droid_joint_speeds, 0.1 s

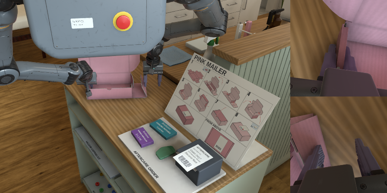R joints 44 37 -74 78 -61 -34 121, 470 -235 41, 10 -1 -99, -8 -100 0, 59. L joints 21 21 -67 77 13 -47 55, 524 82 28, 65 -5 -76, -8 -100 0, 13. Torso joints 637. Base. Camera -750 -5 801, 82 -13 -56, -15 -99 1

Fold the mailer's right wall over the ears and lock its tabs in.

[-0.08, -0.02, -0.05, -0.18, 0.22, 0.06, -0.20, 0.37, 0.00, 0.00, 0.00, 0.00, 0.00, 0.00, 0.00, 0.96, 0.000, 0.000, 0.000, 0.00]
